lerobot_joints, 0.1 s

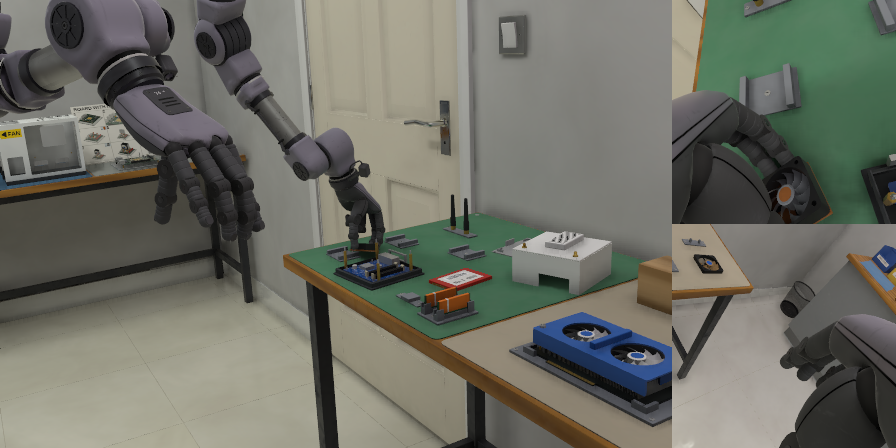R joints -14 8 119 5 -68 4, 400 -300 303, 0 0 -100, 100 0 0, 96, tips 15 -12 123, 26 105 124, 5 106 125, -16 106 122, -40 102 103. L joints -28 17 65 -9 -30 101, 134 458 26, 8 -32 -94, -14 -94 31, 50, tips 15 -14 124, 23 -79 125, 5 -79 125, -11 -40 66, -27 -38 60. Torso joints 763. Base. Camera 893 -809 475, -53 81 -26, 84 53 -7
{"right_j1.pos": -14.1, "right_j2.pos": 7.7, "right_j3.pos": 119.1, "right_j4.pos": 5.3, "right_j5.pos": -67.8, "right_j6.pos": 4.0, "right_grip.pos": 100, "right_thumb_x.pos": 15.0, "right_thumb_y.pos": -12.1, "right_thumb_z.pos": 123.1, "right_index_x.pos": 25.9, "right_index_y.pos": 105.4, "right_index_z.pos": 124.4, "right_middle_x.pos": 5.0, "right_middle_y.pos": 106.3, "right_middle_z.pos": 125.3, "right_ring_x.pos": -16.1, "right_ring_y.pos": 106.2, "right_ring_z.pos": 121.7, "right_little_x.pos": -39.7, "right_little_y.pos": 102.0, "right_little_z.pos": 103.2, "left_j1.pos": -28.3, "left_j2.pos": 16.6, "left_j3.pos": 64.9, "left_j4.pos": -9.5, "left_j5.pos": -30.0, "left_j6.pos": 101.5, "left_grip.pos": 52, "left_thumb_x.pos": 15.2, "left_thumb_y.pos": -14.4, "left_thumb_z.pos": 124.3, "left_index_x.pos": 23.4, "left_index_y.pos": -78.9, "left_index_z.pos": 125.4, "left_middle_x.pos": 5.0, "left_middle_y.pos": -79.1, "left_middle_z.pos": 125.3, "left_ring_x.pos": -11.3, "left_ring_y.pos": -40.0, "left_ring_z.pos": 65.7, "left_little_x.pos": -27.0, "left_little_y.pos": -37.6, "left_little_z.pos": 60.0, "t1.pos": 763.4, "forward.pos": 0.0, "left.pos": 0.0, "turn_left.pos": 0.0}

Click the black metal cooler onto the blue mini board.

{"right_j1.pos": -14.1, "right_j2.pos": 7.8, "right_j3.pos": 119.1, "right_j4.pos": 5.3, "right_j5.pos": -67.8, "right_j6.pos": 4.0, "right_grip.pos": 100, "right_thumb_x.pos": 15.0, "right_thumb_y.pos": -12.0, "right_thumb_z.pos": 123.1, "right_index_x.pos": 25.9, "right_index_y.pos": 105.4, "right_index_z.pos": 124.4, "right_middle_x.pos": 5.0, "right_middle_y.pos": 106.3, "right_middle_z.pos": 125.3, "right_ring_x.pos": -16.1, "right_ring_y.pos": 106.2, "right_ring_z.pos": 121.8, "right_little_x.pos": -39.7, "right_little_y.pos": 102.0, "right_little_z.pos": 103.2, "left_j1.pos": -28.2, "left_j2.pos": 16.6, "left_j3.pos": 64.5, "left_j4.pos": -9.6, "left_j5.pos": -29.8, "left_j6.pos": 101.6, "left_grip.pos": 43, "left_thumb_x.pos": 15.2, "left_thumb_y.pos": -18.4, "left_thumb_z.pos": 124.3, "left_index_x.pos": 23.4, "left_index_y.pos": -73.9, "left_index_z.pos": 125.4, "left_middle_x.pos": 5.0, "left_middle_y.pos": -74.1, "left_middle_z.pos": 125.3, "left_ring_x.pos": -11.3, "left_ring_y.pos": -40.0, "left_ring_z.pos": 66.0, "left_little_x.pos": -27.0, "left_little_y.pos": -37.6, "left_little_z.pos": 60.3, "t1.pos": 763.4, "forward.pos": 0.2, "left.pos": 0.1, "turn_left.pos": 0.0}
